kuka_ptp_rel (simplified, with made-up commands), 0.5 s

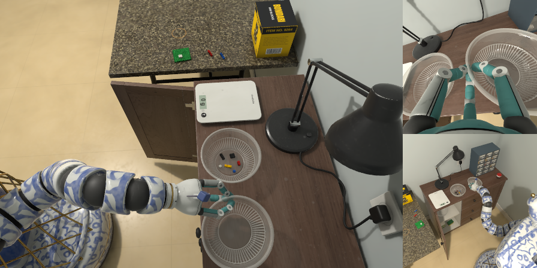R joints -6 11 -28 32 -48 -27 109, 872 -77 459, 89 3 -45, -30 -70 -65, 0, tips 0 -4 146, 10 7 145, -6 4 146. Torso joints 342. Camera 812 -266 1148, 0 49 -87, 100 -5 -3

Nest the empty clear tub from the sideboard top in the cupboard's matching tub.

PTP_REL {A1 -15.88, A2 0.97, A3 2.70, A4 1.15, A5 -19.18, A6 0.23, A7 5.24}
GRIP(6.1)
SET_index({index_x -0.4, index_y -1.0, index_z 0.0})
